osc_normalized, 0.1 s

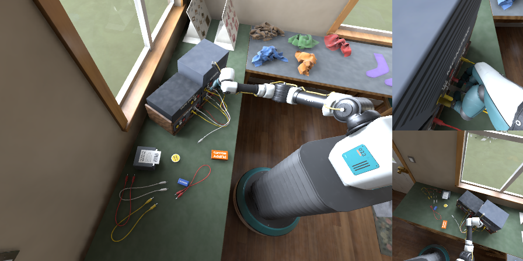R 422 -681 145, 56 -5 -83, -66 -63 -41, 0, tips 17 36 106, 18 57 108, 6 45 64, -10 43 57, -22 42 52. Base. Camera 715 83 1054, -13 -46 -88, -98 21 3

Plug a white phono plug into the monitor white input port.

[0.012, -0.008, 0.000, 0.003, 0.001, -0.007, 1.00, 0.003, 0.017, -0.016, 0.003, -0.012, -0.018, 0.000, 0.000, 0.000, 0.000, 0.000, 0.000, 0.000, 0.000, 0.000, 0.000, 0.000, 0.000]
